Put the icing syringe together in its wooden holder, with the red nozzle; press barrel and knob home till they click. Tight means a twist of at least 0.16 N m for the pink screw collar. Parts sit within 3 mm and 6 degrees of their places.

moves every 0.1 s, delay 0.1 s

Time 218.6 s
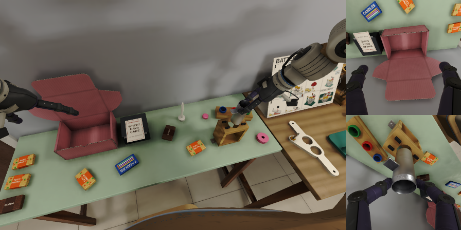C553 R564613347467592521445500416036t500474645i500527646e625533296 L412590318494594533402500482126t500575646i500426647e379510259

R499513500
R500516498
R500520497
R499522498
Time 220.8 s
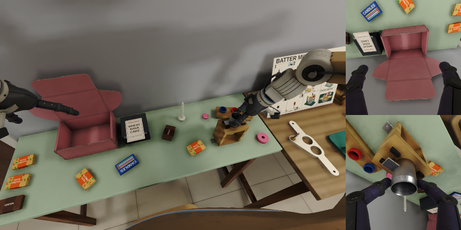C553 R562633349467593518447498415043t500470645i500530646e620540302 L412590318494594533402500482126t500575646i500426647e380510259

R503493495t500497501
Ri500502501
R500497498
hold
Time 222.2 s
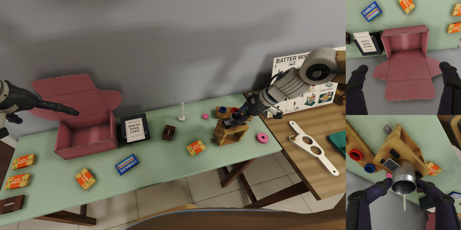C553 R563631348467593518447498415036t500474645i500527646e621540300 L412590318494594533402500482126t500575646i500426647e380510259

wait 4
R500497499
hold
R500497499
R500497499
hold
R500497499
hold
R499498500
R499501500
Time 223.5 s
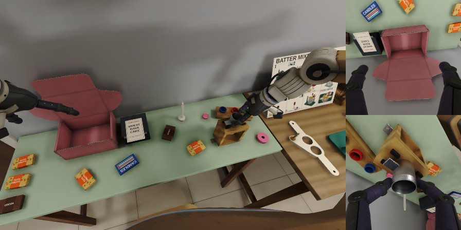C553 R564631348467593518447498415036t500474645i500527646e621540300 L412590318494594533402500482126t500575646i500426647e380510259

R500505499
R500508499
R500511498
R501514498
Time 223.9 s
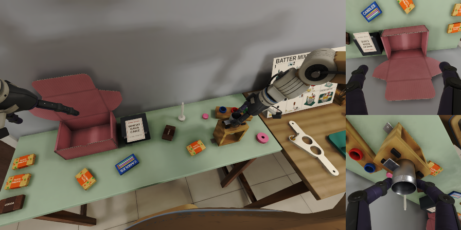C553 R563632349467592519447498415035t500475645i500526646e621540301 L412590318494594533402500482126t500575646i500426647e380510259

R503513497
R504507496i500451472
R503499496
R502498497
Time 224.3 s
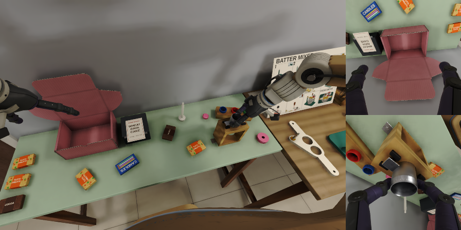C553 R563635349467592519448498415034t500475644i500526646e620542302 L412590318494594533402500482126t500575646i500426647e380510259

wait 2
R501498498t500526489i500461481
R500498499t500509497i500485496
Rt500499500i500501500
Rt500497500i500503500
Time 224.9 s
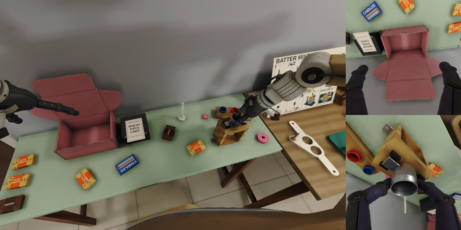C553 R563634348467593518447498415036t500475645i500527646e620541301 L412590318494594533402500482126t500575646i500426647e380510259

Rt500496500i500503500
Ri500502500
hold
R500498498500499500500
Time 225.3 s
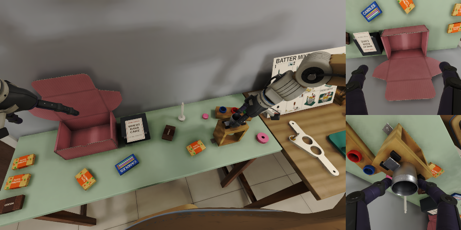C553 R563634348467593518447498415043t500471645i500531646e620541301 L412590318494594533402500482126t500575646i500426647e380510259

R502495496t500499500i500501500e501495499
R504492494t500498501
R503493495t500497501i500502500
hold
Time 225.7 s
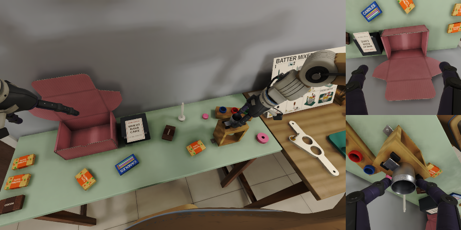C553 R564633347467593518448498415045t500469645i500531646e621540300 L412590318494594533402500482126t500575646i500426647e380510259

hold
Rt500504500i500496500
hold
Ri500495500
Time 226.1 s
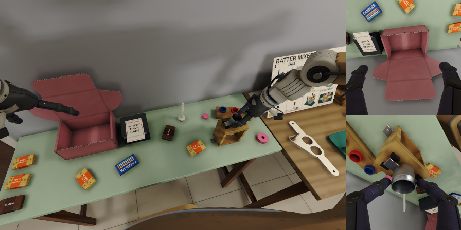C553 R564633347467593518448498415045t500470646i500531646e621540300 L412590318494594533402500482126t500575646i500426647e380510259

Rt500499500i500496500
Rt500506499i500491498
Rt500520494i500472490
Rt500533486i500456477
Rt500535483i500452473
Rt500536483i500452472
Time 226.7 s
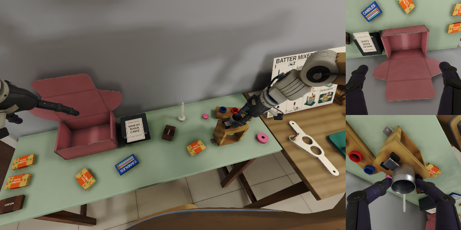C553 R564633347467593518448498415037t500473645i500527646e621540300 L412590318494594533402500482126t500575646i500426647e380510259

Rt500535484
hold
Ri500451472
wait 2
R500498499500501500500
R499499501
R499502501
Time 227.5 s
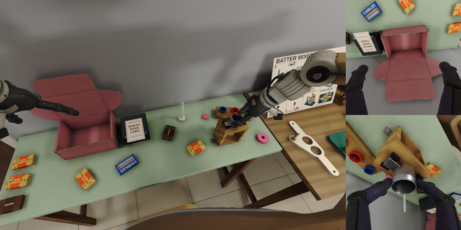C553 R564633347467593518448498415036t500474645i500527646e621540300 L412590318494594533402500482126t500575646i500426647e380510258

R500505500
R500509499500501499500
R501510499
R502505498
